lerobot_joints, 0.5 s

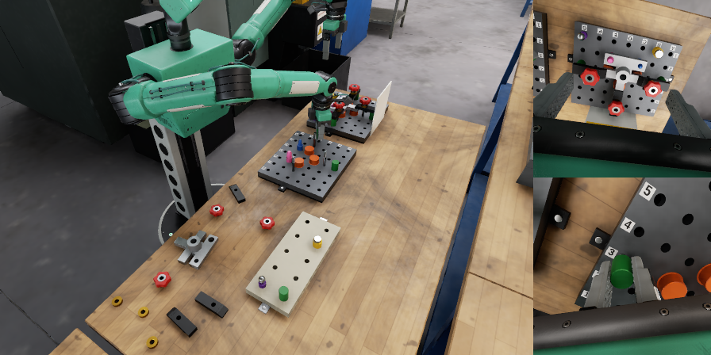R joints 110 -17 -112 74 -63 70 33, 498 234 62, 1 0 -100, 75 -66 0, 23. L joints 12 114 10 117 122 -97 39, 386 454 285, 0 -1 -100, -18 98 0, 110. Torso joints 568. Base. Camera 1070 -684 824, -50 54 -67, 75 66 -4
{"right_j1.pos": 109.8, "right_j2.pos": -17.0, "right_j3.pos": -112.1, "right_j4.pos": 73.8, "right_j5.pos": -62.9, "right_j6.pos": 69.8, "right_j7.pos": 33.5, "right_grip.pos": 21, "left_j1.pos": 11.9, "left_j2.pos": 114.5, "left_j3.pos": 9.8, "left_j4.pos": 117.2, "left_j5.pos": 122.0, "left_j6.pos": -97.4, "left_j7.pos": 39.2, "left_grip.pos": 100, "t1.pos": 568.1, "forward.pos": 0.0, "left.pos": 0.0, "turn_left.pos": 0.0}

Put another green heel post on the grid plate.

{"right_j1.pos": 108.5, "right_j2.pos": -17.4, "right_j3.pos": -113.2, "right_j4.pos": 73.7, "right_j5.pos": -63.7, "right_j6.pos": 68.6, "right_j7.pos": 33.8, "right_grip.pos": 0, "left_j1.pos": 11.9, "left_j2.pos": 114.5, "left_j3.pos": 9.8, "left_j4.pos": 117.2, "left_j5.pos": 122.0, "left_j6.pos": -97.4, "left_j7.pos": 39.2, "left_grip.pos": 100, "t1.pos": 568.2, "forward.pos": 0.1, "left.pos": -0.2, "turn_left.pos": 0.0}
